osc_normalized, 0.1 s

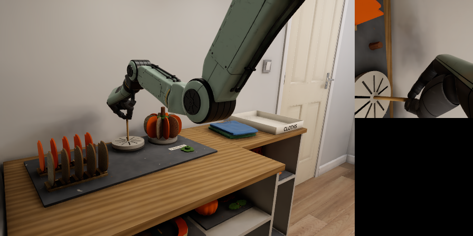R 804 -39 148, 37 -49 -79, 80 60 0, 0, tips 21 44 148, 23 66 150, 8 52 79, -13 50 70. Base. Camera -109 386 386, 77 -59 -24, -60 -80 2

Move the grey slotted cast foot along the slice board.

[-0.025, 0.009, 0.044, 0.000, 0.000, 0.000, 0.99, 0.000, 0.000, 0.000, 0.000, 0.000, 0.000, 0.000, 0.000, 0.000, 0.000, 0.000, 0.000, 0.000, 0.000, 0.000]
